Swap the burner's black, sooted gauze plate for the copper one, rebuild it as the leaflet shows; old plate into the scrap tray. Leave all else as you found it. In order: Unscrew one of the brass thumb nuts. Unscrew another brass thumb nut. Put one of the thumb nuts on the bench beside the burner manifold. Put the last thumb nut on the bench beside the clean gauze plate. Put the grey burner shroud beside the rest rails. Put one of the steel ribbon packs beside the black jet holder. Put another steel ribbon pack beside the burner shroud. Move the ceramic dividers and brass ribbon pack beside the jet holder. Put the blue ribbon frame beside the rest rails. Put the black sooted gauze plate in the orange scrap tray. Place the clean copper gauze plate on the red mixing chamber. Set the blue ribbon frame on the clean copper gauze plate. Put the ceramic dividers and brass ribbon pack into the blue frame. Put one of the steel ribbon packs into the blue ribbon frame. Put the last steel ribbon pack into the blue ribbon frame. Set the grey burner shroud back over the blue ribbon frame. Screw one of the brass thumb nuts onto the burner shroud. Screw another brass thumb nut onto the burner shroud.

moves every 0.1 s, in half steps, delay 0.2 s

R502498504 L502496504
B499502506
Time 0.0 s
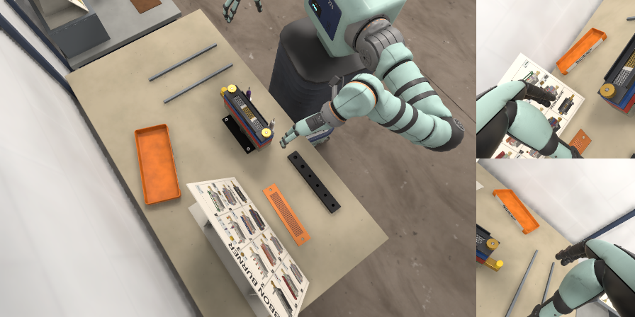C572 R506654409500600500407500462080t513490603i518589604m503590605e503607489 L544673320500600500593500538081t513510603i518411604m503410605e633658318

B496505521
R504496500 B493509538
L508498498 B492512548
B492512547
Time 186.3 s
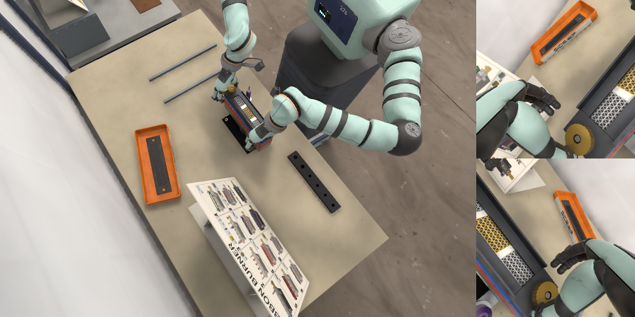C572 R494699369515598514428521433055t515502604i518570605m503571605e497630449 L518700327518598510586479547048t507490604i518429606m503429605e601655313

R476496498t497509499 L484494528t502504501
R480494506t496500500 L500494532t498509501
R482496514t496496500 L514496526t497510500
R488496518t496493500 L520496520t498508500
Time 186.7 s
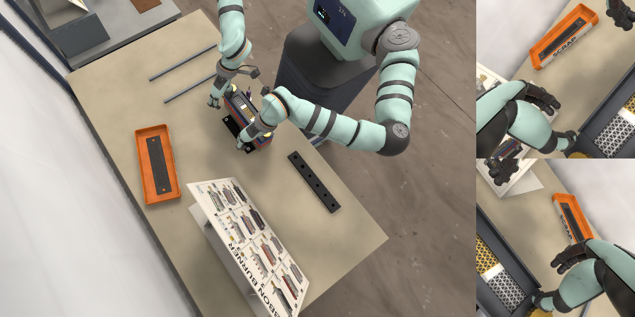C572 R489700365516598514428521434041t517517604i518570605m503571605e497632448 L513700331519598510586479547041t515483604i518429606m503429605e597655314

R494498524t498493500 L524498510t498505500
R502498526 L526498502t497507500
R514496524t499494500 L526496492t495507500
R522496518t500494500 L522496480
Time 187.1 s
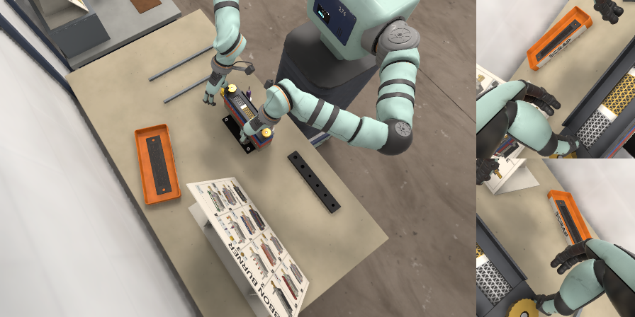C572 R486700369516598514428521434046t513512604i518570605m503571605e495631452 L517700334518598510586479547046t517488605i518429606m503429605e600654313

R528496508 L512496472t492504499
R528496496t501495500 L500496468t490500499
R524498484t503497500 L488498472t490495499
R514500476 L476498478t491490500
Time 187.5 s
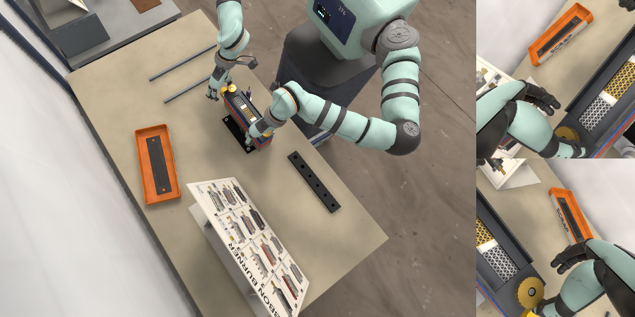C572 R491699372515598514428520434051t510507604i518570605m503571605e495629453 L520700331518598510586479547059t517501604i518429606m503429605e603654313

R502500472t505502501 L466498492t497488500
R492498476t505506501 L468498508t503489500
R482496482t503509501 L478498522t506490501
R476496490t500512501 L488496530t508494501
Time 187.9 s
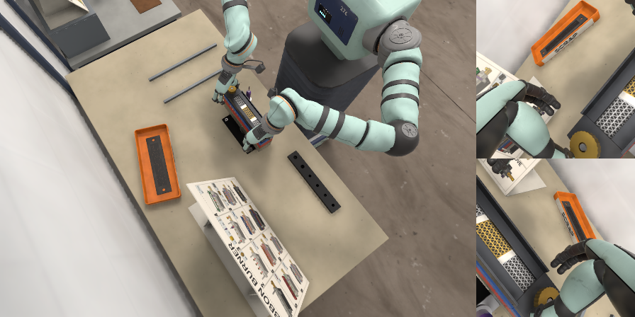C572 R494700367516598514428521434059t514499604i518570605m503571605e497630448 L516700327518598510586479547053t503495603i518429606m503429605e599655313

R474496502t496512500 L500496532t510498501
R474496512t494510500 L512496530t508501501
R480496522t491506499 L522496522t507505501
R490496526t494500500 L528496512t504507501
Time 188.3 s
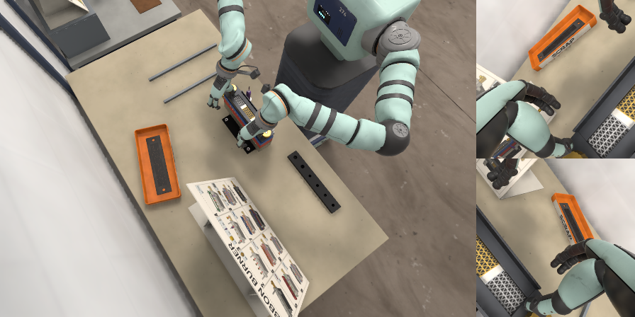C572 R489700365516598514428521434047t520510605i518570605m503571605e497632448 L514700332518598510586479547042t511484604i518429606m503429605e597655314

R502496526t498496500 L530496498t501507500
R512496524t500495500 L530498486t498507500
R518498520 L520498476t496505500
R524498512t502495500 L506496466t493504500
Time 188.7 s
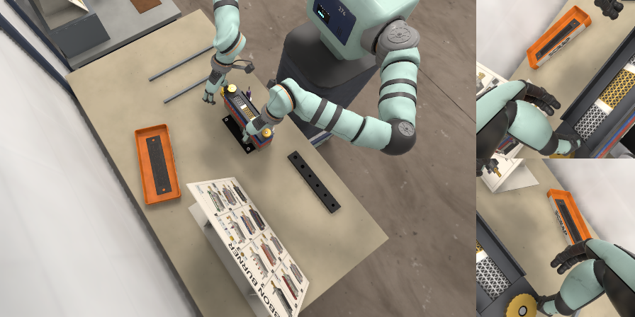C572 R487700370515598514428521434046t512512605i518570605m503571605e495630452 L519700334518598510586479547048t519490605i518429606m503429605e602654313

R526498502 L490496466t491499500
R528496490t504494500 L478496472t491493500
R524496478t506496500 L468496486t494488500
R512498472 L462498502t499487500
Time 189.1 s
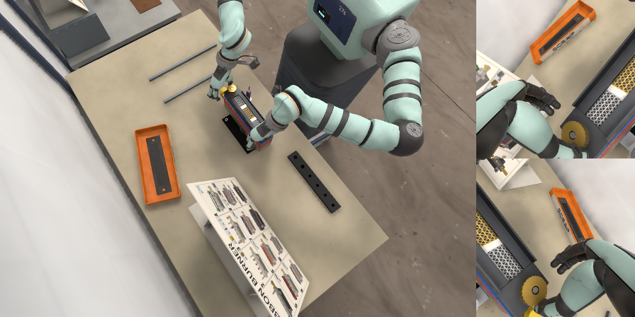C572 R492700372515598514428521434050t509507604i518570605m503571605e495629452 L520700328518598510586479547061t512503604i518429606m503429605e603655312

R498498470t507504501 L466498518t504490500
R486496474t504506501 L478496530t505494500
R476496484t501508500 L494496536t504499500
R472496494t498508500 L508496536t503503501
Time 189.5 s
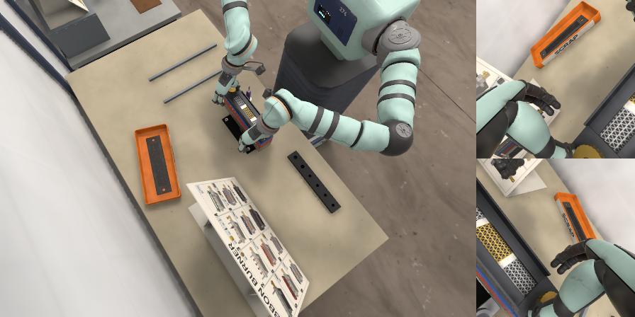C572 R494700366516598514428521434057t517501604i518570605m503571605e498631447 L513700328519598510586479547048t509489604i518429606m503429605e596655314

R472496508t496506500 L520496528
R474496520t495502500 L530496520
R484496528t495500500 L534496504t500502500
R496496530t498498500 L532496490
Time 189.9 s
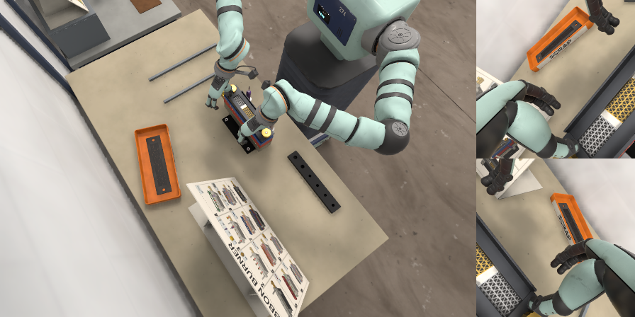C572 R488700365516598514428521434048t516510605i518570605m503571605e496632448 L515700334518598510586479547049t513491605i518429606m503429605e598654314

R508496530t499498500 L524496478t498501500
R518498526 L512498468
R526498516 L496498466t495498500
R528498504 L482498468t494494500
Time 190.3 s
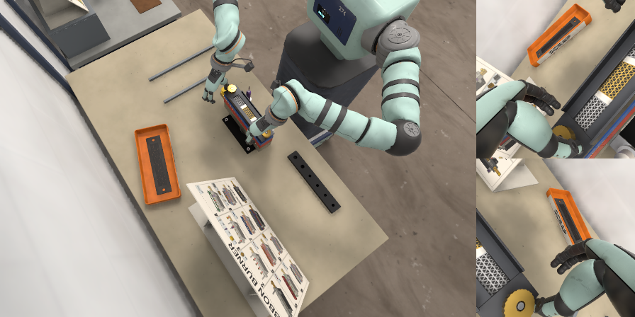C572 R487699371515598514428520434049t512509604i518570605m503571605e494630453 L521700332518598510586479547054t516496605i518429606m503429605e604654312

R528498492 L470496480t496490500
R524498482t503500500 L464496492t499486500
R514498474t505501500 L466498510t504489500
R506496470t507505501 L474498524t504494500
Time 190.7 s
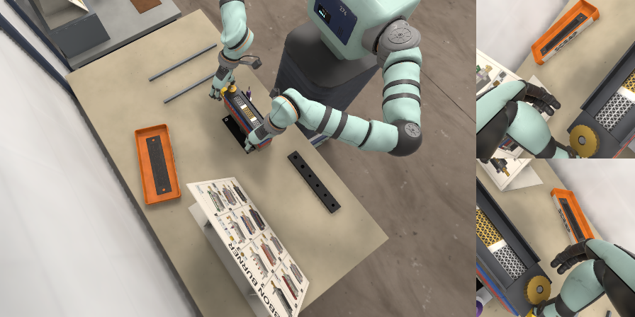C572 R493700371515598514428521434053t508505604i518570605m503571605e496629452 L517700326518598510586479547053t507495604i518429606m503429605e600655313

R492494470t508509501 L488496532t503500500
R478496474t505512501 L500498532t502503501
R470498486t502514500 L512500528t501504500
R466498500t498511500 L522498524t501503500
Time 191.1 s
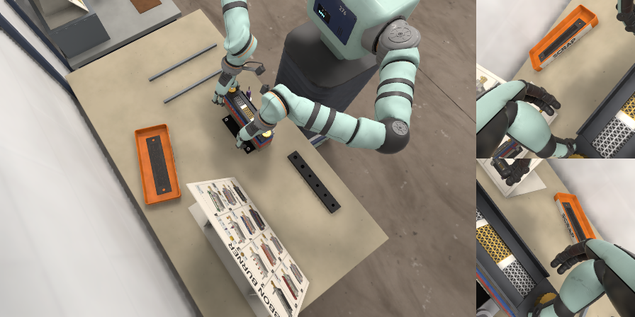C572 R493699366515598514428521434057t517501604i518570605m503571605e498631447 L513699331518598510586479547046t512488604i518429606m503429605e596655314

R472496516t497505499 L530494516502508500500t500503500
R482494528t496498500 L534494506504516502500t499504500
R496494532t497495500 L530496490504518502500
R504496530 L522496480504518502500t498500500i500502500m500503500
